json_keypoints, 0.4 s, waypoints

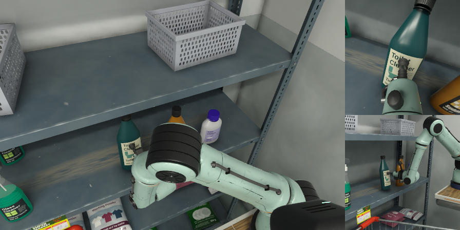R 736 242 1051, 99 16 0, 14 -87 48, 0. Camera 118 427 1810, 63 -36 -69, -45 -89 5
{"arm": {"points": [617.9, 222.6, 1051.2, 735.0, 250.6, 1046.3, 737.8, 233.3, 1055.9]}}

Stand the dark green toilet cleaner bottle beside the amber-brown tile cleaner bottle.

{"arm": {"points": [609.0, 222.9, 1042.5, 726.1, 250.5, 1038.3, 728.9, 233.2, 1047.9]}}
